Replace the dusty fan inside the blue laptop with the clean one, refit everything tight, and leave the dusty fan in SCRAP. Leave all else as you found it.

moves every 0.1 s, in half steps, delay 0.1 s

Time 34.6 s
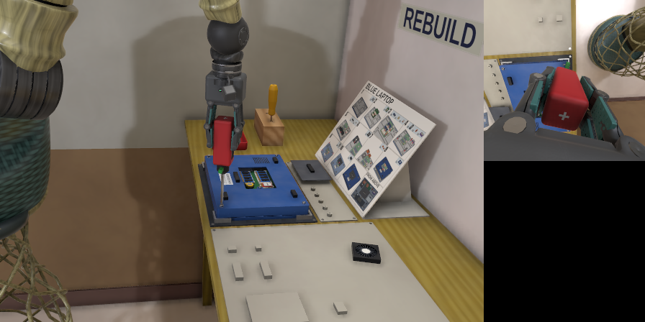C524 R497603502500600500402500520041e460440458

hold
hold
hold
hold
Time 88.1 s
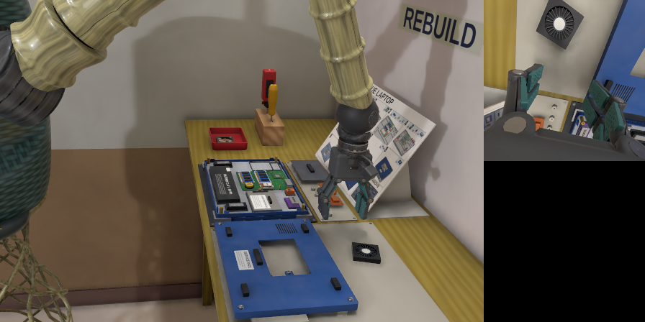C524 R569640485500600500400500497076e513482447

R542500416498530500500
R533500437498522499500
R521500458500514498500
R510498479
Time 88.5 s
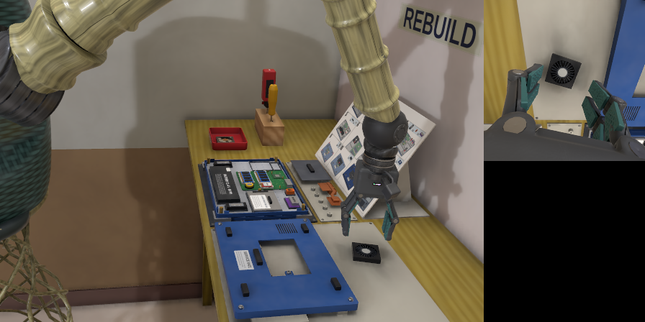C524 R577640470500600500401500515076e514484438

R501498494498502500500
R499498502
hold
hold
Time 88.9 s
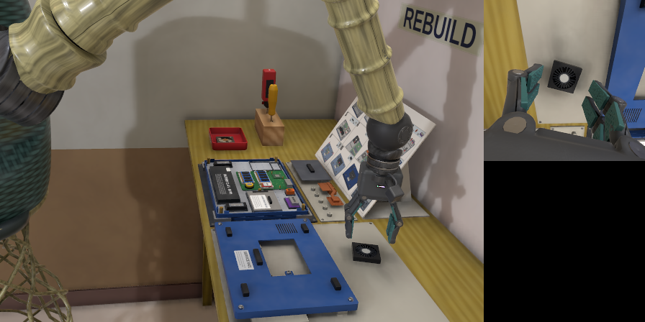C524 R577640469499600500401499516076e514484439

hold
R498516500500500500496
R498532500
R500536500500498500500
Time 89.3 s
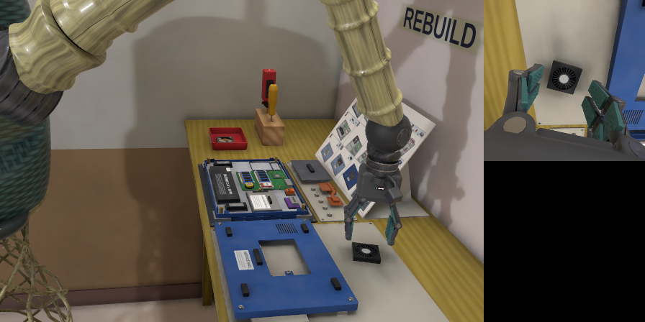C524 R577643469499600500401499516072e516486440

R500532502
R498528500
R498522500
R498512500
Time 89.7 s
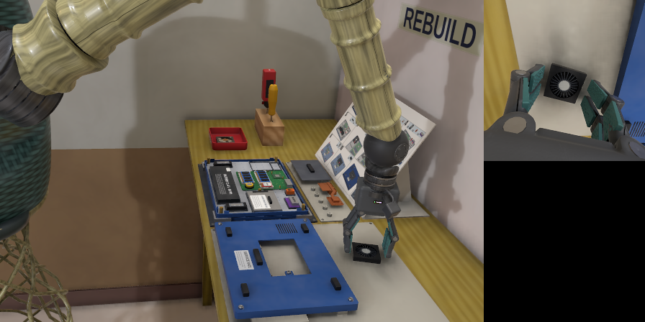C524 R577650469499600500401499515072e519490441

hold
hold
R499496502502500500460
R499498502500500500460
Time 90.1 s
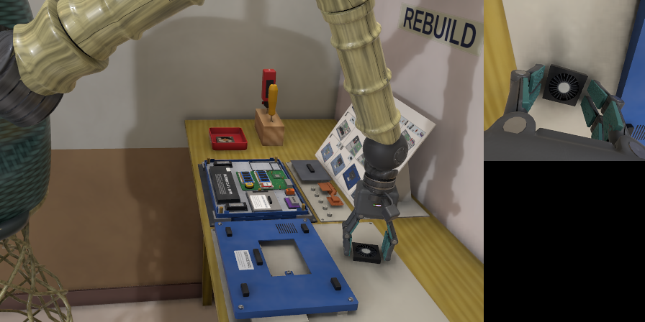C524 R577650469499600500401499515071e519491441

R500500500500500500460
R500500500500500498460
R498500500500500498490
R498500500500500500490
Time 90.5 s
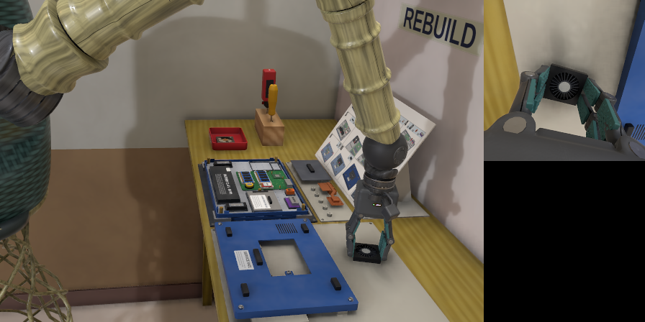C524 R577650469500600500401500515057e519490441

R500500500500500500490
R500500500500500500500
hold
hold
